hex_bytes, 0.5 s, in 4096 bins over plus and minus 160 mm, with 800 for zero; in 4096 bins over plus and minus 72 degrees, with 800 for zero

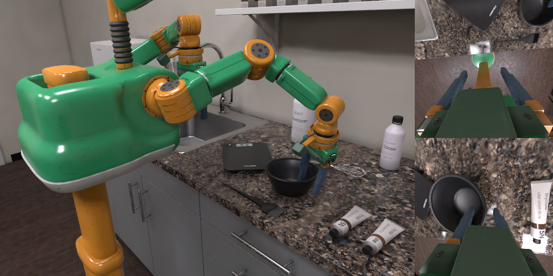R 253 435 740, -5 96 27, 48 26 -84, 44. L -50 258 853, 0 100 0, 64 0 -77, 80. Camera 493, -2 37 93, 100 4 0

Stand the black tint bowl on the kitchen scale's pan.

7EE80488E8027FB8008B78017FE800800800800000
